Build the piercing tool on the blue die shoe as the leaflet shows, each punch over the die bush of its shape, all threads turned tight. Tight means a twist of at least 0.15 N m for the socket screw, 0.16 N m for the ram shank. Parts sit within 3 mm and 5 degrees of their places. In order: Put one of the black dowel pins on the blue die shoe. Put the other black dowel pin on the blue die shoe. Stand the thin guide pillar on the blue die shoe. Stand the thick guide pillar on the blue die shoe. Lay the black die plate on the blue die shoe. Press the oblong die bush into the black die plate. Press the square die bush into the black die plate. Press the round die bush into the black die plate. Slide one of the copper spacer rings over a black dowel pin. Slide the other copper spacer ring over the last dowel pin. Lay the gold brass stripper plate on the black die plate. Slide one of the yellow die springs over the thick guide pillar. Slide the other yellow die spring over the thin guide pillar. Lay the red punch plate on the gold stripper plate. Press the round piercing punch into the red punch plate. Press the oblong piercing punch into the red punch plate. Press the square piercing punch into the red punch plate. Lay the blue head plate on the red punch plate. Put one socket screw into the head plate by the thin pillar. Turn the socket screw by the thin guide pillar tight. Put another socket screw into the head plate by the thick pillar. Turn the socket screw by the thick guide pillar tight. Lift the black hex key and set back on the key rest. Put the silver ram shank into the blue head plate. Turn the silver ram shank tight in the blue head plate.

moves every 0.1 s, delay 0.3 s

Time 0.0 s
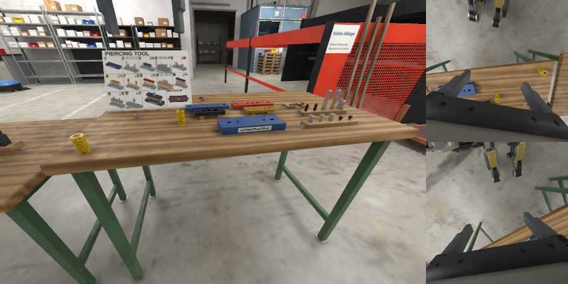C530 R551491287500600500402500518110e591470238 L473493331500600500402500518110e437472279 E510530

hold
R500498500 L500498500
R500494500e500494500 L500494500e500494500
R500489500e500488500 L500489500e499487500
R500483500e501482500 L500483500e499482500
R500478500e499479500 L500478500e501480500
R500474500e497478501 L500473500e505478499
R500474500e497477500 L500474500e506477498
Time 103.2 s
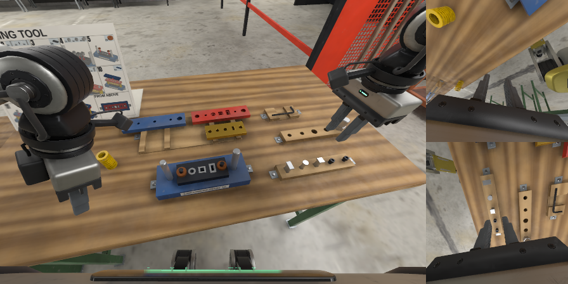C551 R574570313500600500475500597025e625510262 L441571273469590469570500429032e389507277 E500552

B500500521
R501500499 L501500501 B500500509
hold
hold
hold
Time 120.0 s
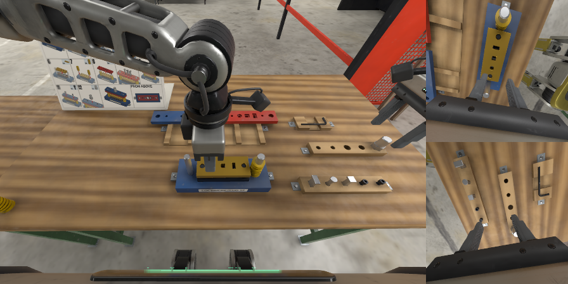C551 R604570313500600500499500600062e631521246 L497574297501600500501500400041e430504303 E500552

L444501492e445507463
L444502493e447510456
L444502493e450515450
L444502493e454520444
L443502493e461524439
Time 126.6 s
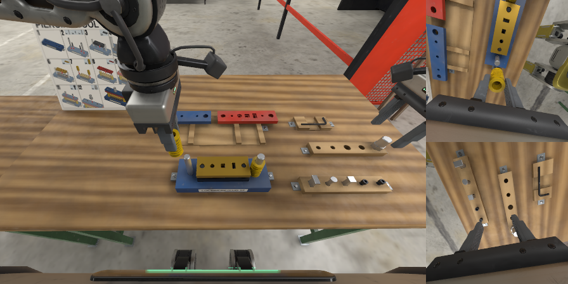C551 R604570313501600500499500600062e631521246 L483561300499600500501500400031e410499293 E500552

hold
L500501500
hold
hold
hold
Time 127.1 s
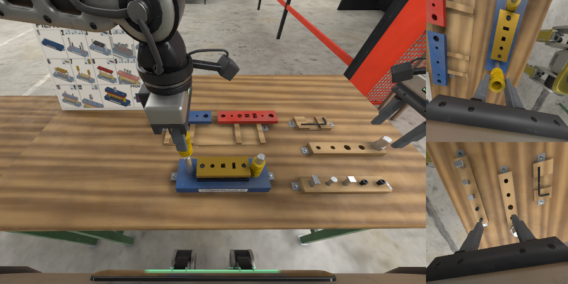C551 R604570313501600500499500600062e631521246 L487563301500600500501500400031e415500296 E500552

L500506499
L501512499
L501512500
L500509500
L500510500
L500514500
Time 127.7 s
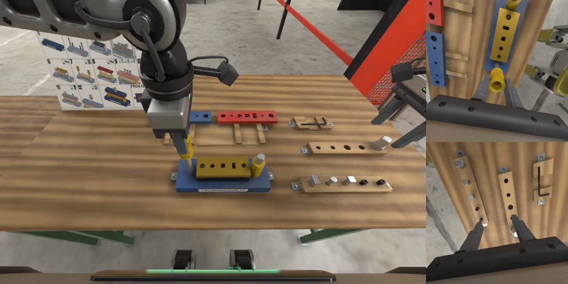C551 R604570313501600500499500600062e631521246 L487566301500600500501500400031e415501297 E500552

L500519500e502506503
L500522500e502508504
L500523499e501509504
L500524499
L500523500
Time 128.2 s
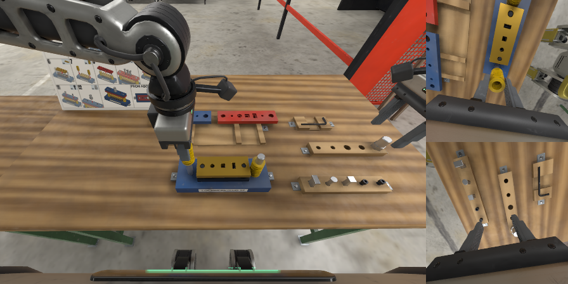C551 R604570313501600500499500600062e631521246 L487573301500600500501500400031e416504298 E500552

L500520500
L500515500
L500510500
L500505500
hold
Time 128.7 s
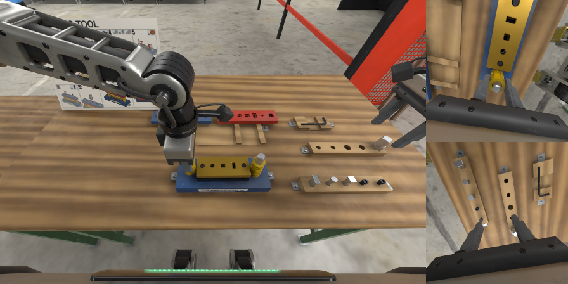C551 R604570313501600500499500600062e631521246 L487585301500600500501500400031e418510301 E500552

hold
R491498506 L500500500500500500510
R481497513 L500499500500500500507
R469500521 L499490501
R459505526500500500503e485475539 L498480501
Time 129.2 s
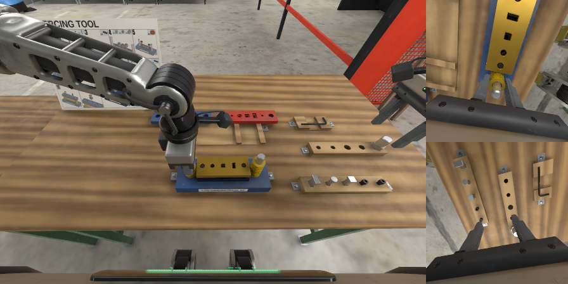C551 R604570313501600500499500600062e631521246 L487588301500600500501500400031e418512301 E500552

R454509529 L493470501
R454510530 L484466503
R453512530 L470472506
R453512531 L458482508
R453513531e466493542 L451488509e456501468
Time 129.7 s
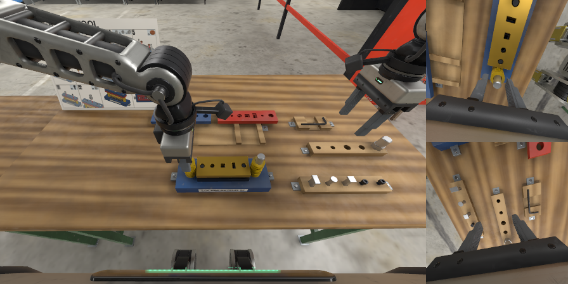C551 R587571324501600500499500600065e625511263 L485580301500600500501500400038e415508299 E500552

R453514530501500501503e463497540 L449490509e459504465
R454515530e461502538 L449492508e462508464
R455516530e459507535 L450494509e466511464
R455516530e456510532 L450495510e471512465
R456517529e455513529 L451496509e476513466
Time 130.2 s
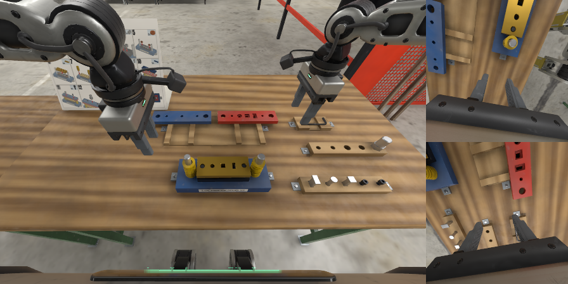C551 R562578340501600499499501600068e607507287 L464570305500600500501500400038e395507284 E500552

R461517526 L455499508e481513471
R468517521500500500503 L462502507e487509477
R479515515 L473504505e491509484
R489513509 L482506503e495506490
R496508504 L491505501
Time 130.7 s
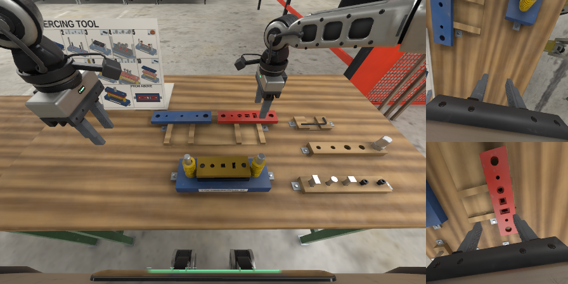C551 R539587355500600499499501600068e584512303 L438568310501600500501500400038e380513266 E500552

R499504501 L497501501500500500500
R500502500
hold
hold
hold
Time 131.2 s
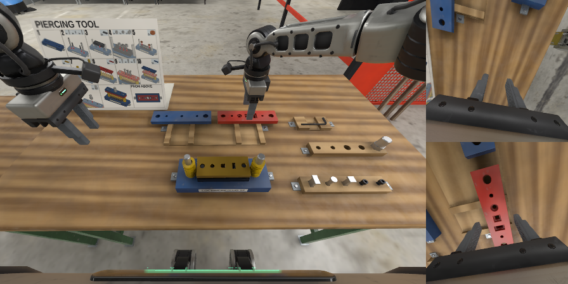C551 R532593359500600499499501600071e576517306 L429570311500600500501500400038e377516260 E500552

R501509500501500500500
R502519500
R502521500
R500515500
R500508500
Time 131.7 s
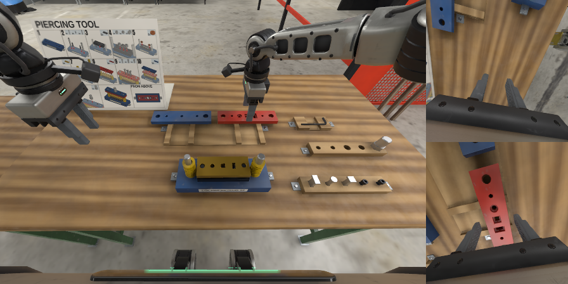C551 R533596359501600500499500600071e576518306 L429570311500600500501500400038e378516260 E500552

R500503500
hold
R500500500500500500460
R500500500500500500460
R500500500500500500460
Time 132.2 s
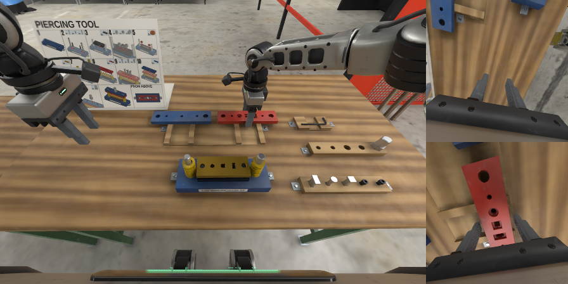C551 R533601359500600500499500600071e576521307 L429570311500600500501500400038e378516260 E500552

R500500500500500500490
R500498500500500500490
R499490498500500500490
R496481494
R489468486
R483459475
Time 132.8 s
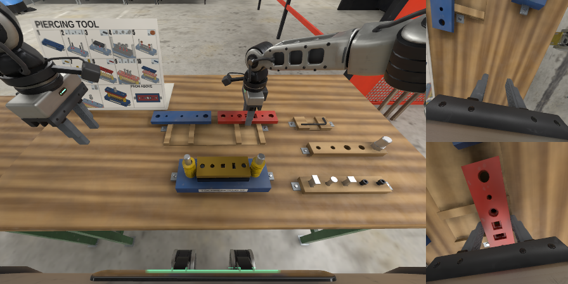C552 R533601359500600500499500600056e576521307 L429570311500600500501500400038e378516260 E500552

R479460468 L500500499
R477464466
R476467464
R476467464e498475493
R476469463e496476493
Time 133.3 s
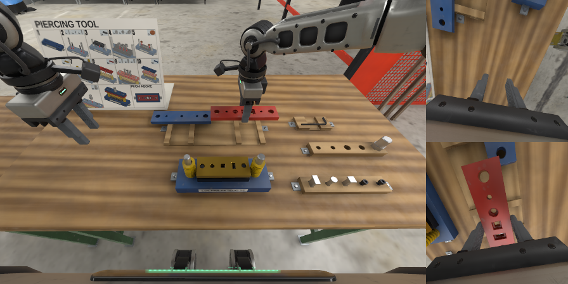C552 R525586347501600500499500600056e579511304 L429570311500600500501500400038e377516260 E500552

R476472464e494479494
R478477467e493483495
R482483472e493487496
R488491481e495492498
R493499489e496497500
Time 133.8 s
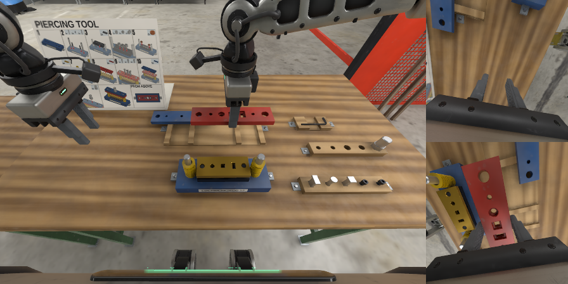C552 R513572328501600500499500600056e578500301 L429570311500600500501500400038e378516260 E500552

R497501496e498500501
R499500499e499502501
R500498500e500499499
Re500498499
hold
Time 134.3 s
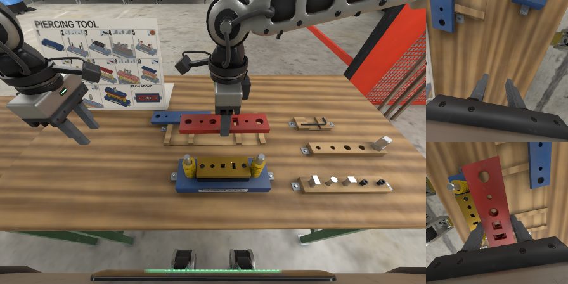C552 R508571321501600500499500600056e575497300 L429570311500600500501500400038e378516260 E500552

hold
hold
R500497490
R500497478
R499497467500499501500
R499498463
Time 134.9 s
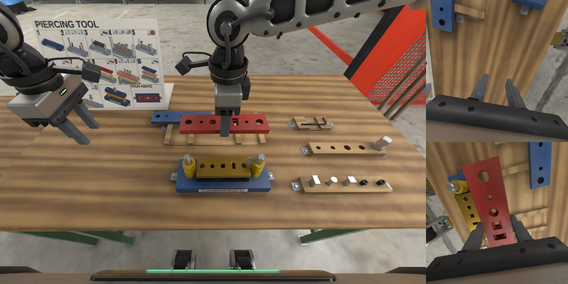C552 R509571321501600500499500600056e575497300 L429570311500600500501500400038e378516260 E500552

R500501465e500491495
R500503472e497493497
R500505484e497497499
R500507494
R500507499
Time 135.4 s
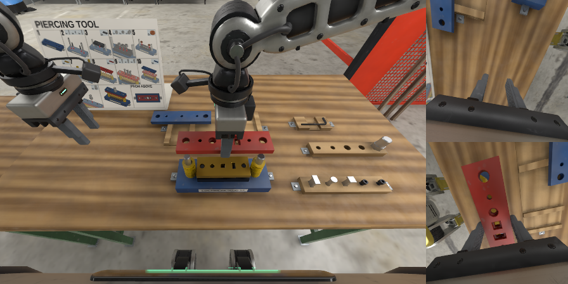C552 R508573305499600500499500600056e576494299 L429570311500600500501500400038e377516260 E500552

R500506500
R500508500
R500511500
R500511499
R500507499
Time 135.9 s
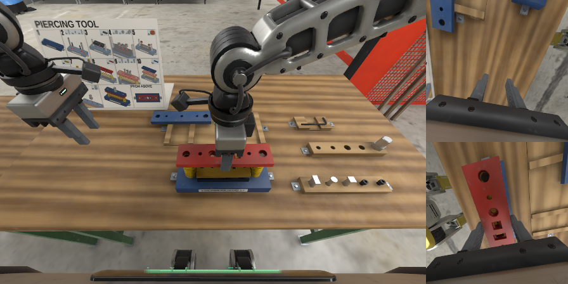C552 R508578301500600500498500600056e575495299 L429570311500600500501500400038e378516260 E500552

R500501500
R500498500
hold
hold
R500502499500500500510
